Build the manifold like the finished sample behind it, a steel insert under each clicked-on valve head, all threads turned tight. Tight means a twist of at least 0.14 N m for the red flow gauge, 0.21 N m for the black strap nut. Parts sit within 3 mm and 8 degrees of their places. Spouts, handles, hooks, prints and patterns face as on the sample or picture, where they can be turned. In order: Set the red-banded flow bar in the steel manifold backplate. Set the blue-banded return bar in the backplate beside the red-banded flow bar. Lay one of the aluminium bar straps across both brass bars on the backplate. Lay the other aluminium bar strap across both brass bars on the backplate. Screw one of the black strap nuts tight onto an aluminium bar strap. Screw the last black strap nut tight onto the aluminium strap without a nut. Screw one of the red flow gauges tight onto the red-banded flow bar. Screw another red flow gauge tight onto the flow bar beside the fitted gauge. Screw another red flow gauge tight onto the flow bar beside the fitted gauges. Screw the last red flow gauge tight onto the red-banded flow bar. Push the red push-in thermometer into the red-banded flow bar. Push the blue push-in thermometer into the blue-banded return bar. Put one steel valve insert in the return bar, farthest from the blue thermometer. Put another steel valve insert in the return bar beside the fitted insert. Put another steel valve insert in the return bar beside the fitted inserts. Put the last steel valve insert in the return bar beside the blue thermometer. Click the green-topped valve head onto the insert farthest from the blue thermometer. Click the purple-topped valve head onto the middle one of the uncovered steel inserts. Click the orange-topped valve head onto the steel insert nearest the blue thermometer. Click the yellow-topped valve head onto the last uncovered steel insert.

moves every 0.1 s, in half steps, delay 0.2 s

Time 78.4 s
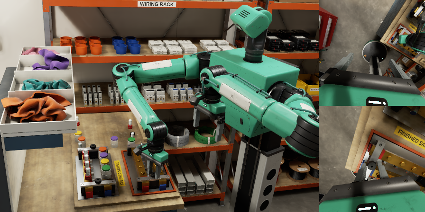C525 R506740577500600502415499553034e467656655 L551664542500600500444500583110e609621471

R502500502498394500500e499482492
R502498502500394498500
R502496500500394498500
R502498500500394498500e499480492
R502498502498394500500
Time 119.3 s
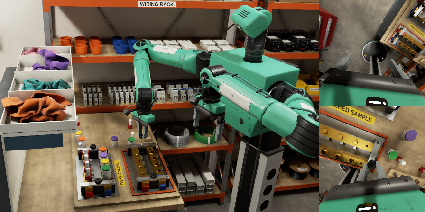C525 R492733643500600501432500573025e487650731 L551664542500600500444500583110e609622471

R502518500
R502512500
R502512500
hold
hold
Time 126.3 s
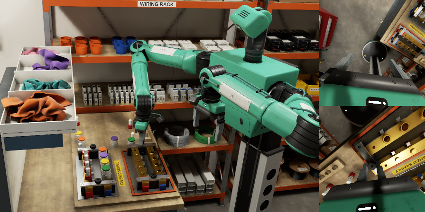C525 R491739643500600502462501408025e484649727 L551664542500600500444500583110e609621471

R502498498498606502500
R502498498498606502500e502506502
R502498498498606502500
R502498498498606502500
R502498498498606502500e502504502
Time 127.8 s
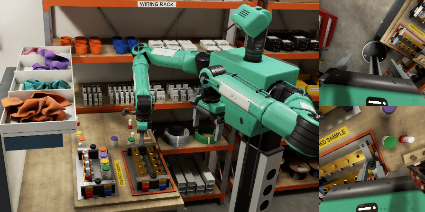C525 R491740643500600501520499598025e487654730 L551664542500600500444500583110e609621471

R504500499500606500500e498504498
R502500498498604500500
R502500498498582500500
R502500498500540502500
hold
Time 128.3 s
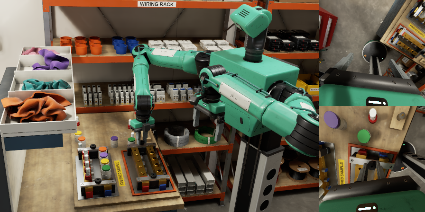C525 R491740643500600501587500549025e487655730 L551664542500600500444500583110e609621471

hold
R502500498498500500510
R502500498498500500509
hold
R504498501
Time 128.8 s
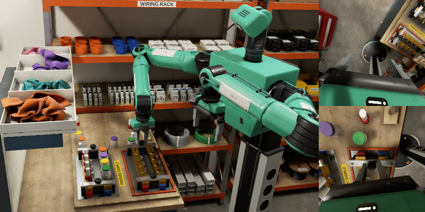C525 R491740643500600500592500540034e487655730 L551664542500600500444500583110e609621471

R504498501500492502500
R502498500500456502500
R502498500502418500500
R502498500502398500500e491490491
R502498500500394500500
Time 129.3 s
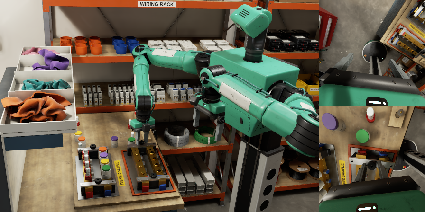C525 R491740643500600501575500566034e487655730 L551664542500600500444500583110e609621471

R502496500500394502500
R504498503500394502500
R502498500502394500500
R502498500502394500500e493492493
R502498500500394500500
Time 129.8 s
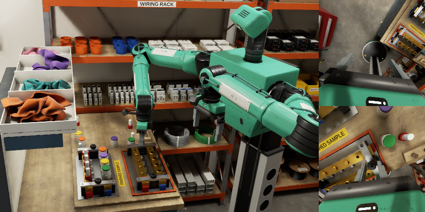C525 R491740643500600501487499599034e487653730 L551664542500600500444500583110e609621471

R502498500500394500500
R502498500500394502500
R502498500500396502500e495492493
R502498500502396500500
R502498498502394500500
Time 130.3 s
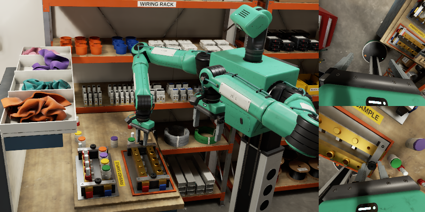C525 R491740643500600500410499544034e486651729 L551664542500600500444500583110e609621471

R502498498500394500500
R502498500500394500500e496492497
R504498503500394500500
R502498500500396500500
R502498500502396500500e493492493
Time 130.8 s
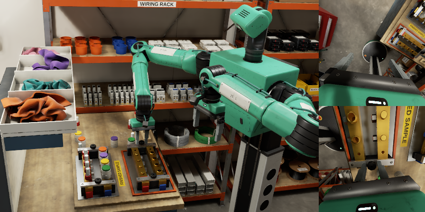C525 R491740643500600500414500449034e485650729 L551664542500600500444500583110e609621471

R502498500502394502500
R502496498500394500500
R504498499500394500500e495490495
R502498500500394500500
R502498500502396500500
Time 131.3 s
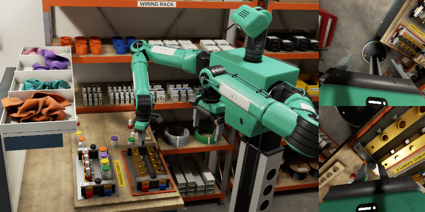C525 R491739643500600500494500400034e485648728 L551664542500600500444500583110e609621471

R502498500502394500500
R502498500500394500500e495492493
R504498501500394500500
R504496501500400502500
R502498500500438502500
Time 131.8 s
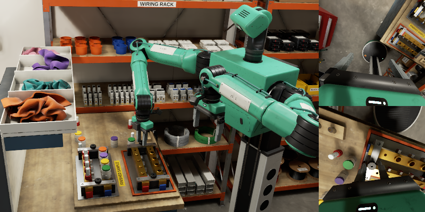C525 R491740643500600500579500439034e484646727 L551664542500600500444500583110e609622471

R502498500500478500500
R502498500
R502498500500500500466
hold
hold
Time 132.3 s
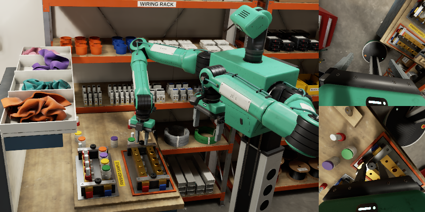C525 R491739643500600500593500464025e484646727 L551664542500600500444500583110e609622471

hold
R502498500500508500500
R502498500500544500500e495496491
R502500500500582500500
R502500500500602500500
R502500500500608500500
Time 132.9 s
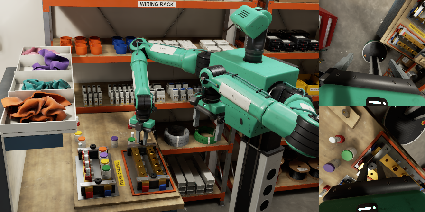C525 R491739643500600500583500445025e484646727 L551664542500600500444500583110e609622471

R502500500500606500500
R502500500500606500500e500508500
R502500500498604500500
R502500498498606500500
R502500498498606500500e499504496
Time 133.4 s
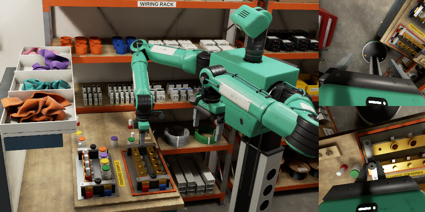C525 R491739643500600501500501400025e485648728 L551664542500600500444500583110e609621471

R502500498498608500500
R502500498498606500500
R502500498498606500500
R502500498498606500500e500504500
R502500498498606502500
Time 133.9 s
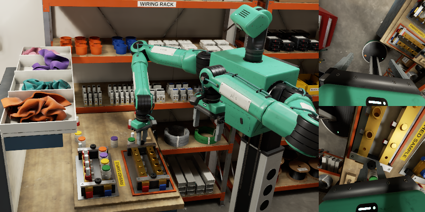C525 R491739643500600501423501436025e485650728 L551664542500600500444500583110e609621471

R502500498498606502500
R502500498498606502500
R502500498498606502500e501504504
R502500498498606502500
R502500498498606502500
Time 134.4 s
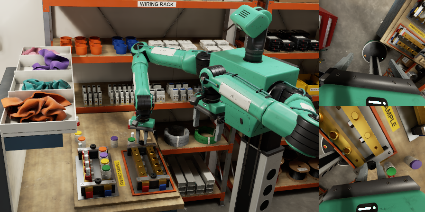C525 R491739643500600501407500538025e486652729 L551664542500600500444500583110e609621471

R502500498498608502500
R502500498498606502500e500504500
R502500498498606502500
R502500498498606500500
R502500498498608500500
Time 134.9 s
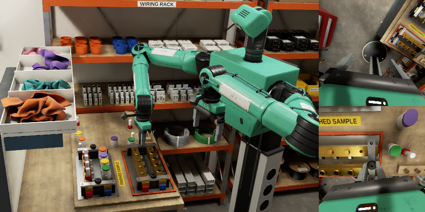C525 R491739643500600501480499598025e486653730 L551664542500600500444500583110e609622471

R502500498498606500500e500502500
R502500498498606500500
R502500498498606502500
R502500498498600502500
R502500500498562502500
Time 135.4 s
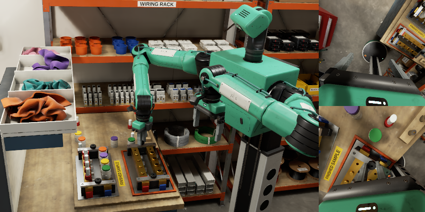C525 R491740643500600501570499571025e487655730 L551664542500600500444500583110e609621471

R502500500498522502500
hold
hold
R502500498500500502510
R502500498500500502509
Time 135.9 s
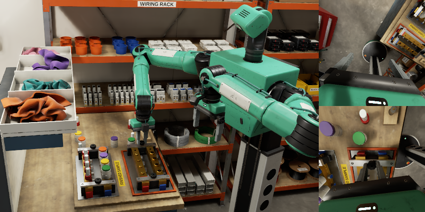C525 R491740643500600501592500540025e487655730 L551664542500600500444500583110e609621471

R502498500498492500500
R502498500498456500500e498492500
R502498500500416502500
R502498500502398502500
R502498500502394500500
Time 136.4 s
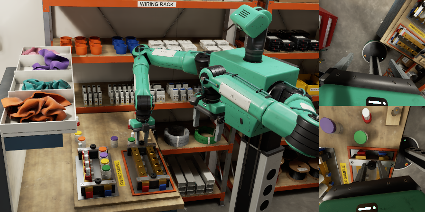C525 R491740643500600500581500558034e487654730 L551664542500600500444500583110e609622471

R502498500500394500500e495490493
R502498500500394500500
R502498500500394500500
R502498500502394500500
R502498500500392502500
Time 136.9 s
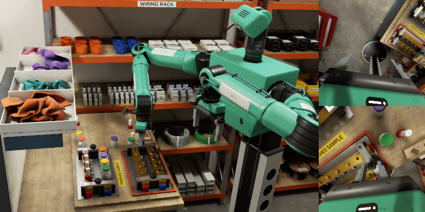C525 R491740643500600501497499600034e487653730 L551664542500600500444500583110e609621471

R502498500500392502500e497494495
R502498500500394500500
R502498498500396500500
R502498498500394500500e493492491
R504498501502394502500
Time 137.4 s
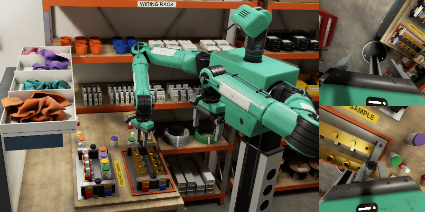C525 R491740643500600500415500553034e486652729 L551664542500600500444500583110e609621471

R504498501502392502500
R504498501500394500500
R502498500500394500500e495490493
R500498500500394500500
R502498500502394500500
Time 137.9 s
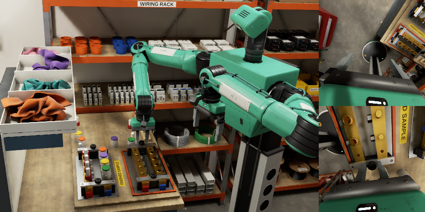C525 R491740643500600500409500458034e485650728 L551664542500600500444500583110e609622471

R504500501502396500500
R504498501500394500500
R502498500500394500500e495488495
R502498500500394500500
R502498500502402502500
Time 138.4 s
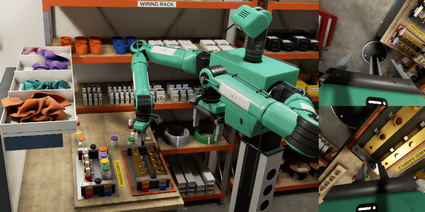C525 R491740643500600500484500401034e485648728 L551664542500600500444500583110e609621471

R502498500502438502500
R502498498500476500500
hold
R502498500500502500466
hold
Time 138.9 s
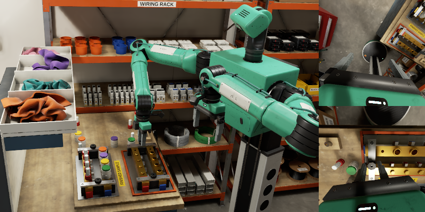C525 R491740643500600500540501409034e484647727 L551664542500600500444500583110e609621471

R504498501500500500500
hold
R504498501500508500500
R504498501500544500500
R504498501500582500500e498504498
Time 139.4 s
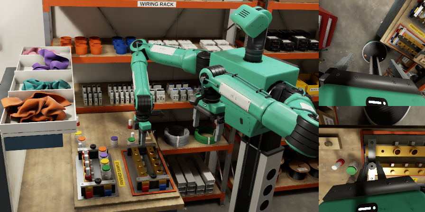C525 R491740643500600501538501407025e484647727 L551664542500600500444500583110e609621471

R504498499498602500500
R504498499498606500500
R504498499498606500500e500504500
R504498499498606500500
R502498498498606500500
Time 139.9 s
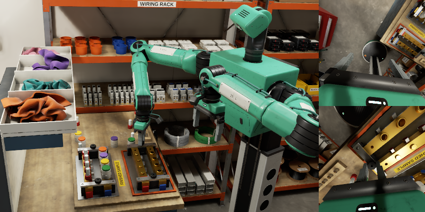C525 R491740643500600501453501412025e485649728 L551664542500600500444500583110e609621471

R502498498498606500500
R502498498498606500500e500504498
R503498496498606502500
R503498496498606502500
R503498496498606502500
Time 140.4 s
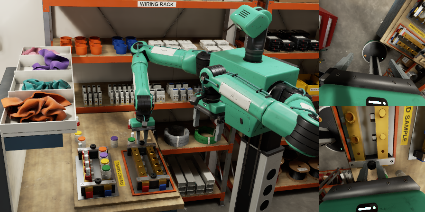C525 R491740643500600502401500490025e485650728 L551664542500600500444500583110e609621471

R503498496498606502500e501504504
R501498496498606502500
R500498498498606502500
R500498498498604502500
R500500498498606502500e502504502
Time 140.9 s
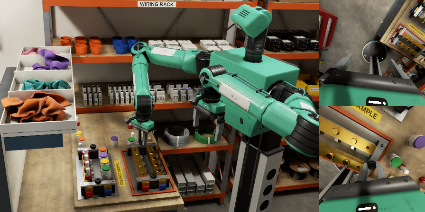C525 R491740643501600501436499577025e486652729 L551664542500600500444500583110e609621471

R500500498498606502500
R500500498500606502500
R500500498500606502500e498502500
R500500498500606502500
R500500500500606502500
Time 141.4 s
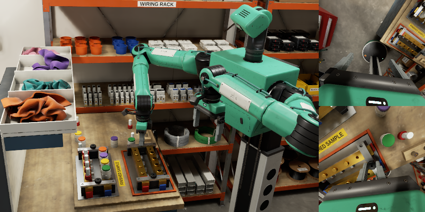C525 R492740643501600501529499596025e487654730 L551664542500600500444500583110e609621471

R500500500500608502500
R500500500500598502500
R500500500500562502500
R500500500500524502500
hold
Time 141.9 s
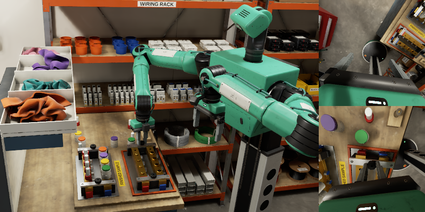C525 R491740643500600501591499542025e487655730 L551664542500600500444500583110e609621471

hold
R500500500500498502510
R500500500500498502509
hold
R504498501
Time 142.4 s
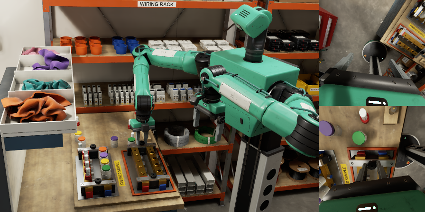C525 R491740643500600500592500540034e488656730 L551664542500600500444500583110e609621471

R504496501500494500500
R504498501500458500500e495492495
R502498500500418500500
R502498498502396502500
R502498500502394502500
